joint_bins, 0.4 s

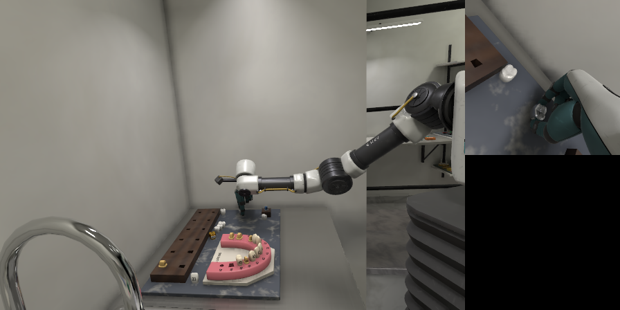R joints 31 36 55 -6 -82 77, 444 -649 29, 0 0 -100, -8 -100 0, 11, tips 15 28 124, 16 64 125, 6 44 71, -10 40 63, -21 39 57. Torso joints 442. Base. Camera 663 427 486, -18 -96 -19, -98 20 -9

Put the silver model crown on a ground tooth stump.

110 135 164 145 126 104 0 128 128 128 128 128 128 128 128 125 128 128 125 128 128 126 128 128 128 128
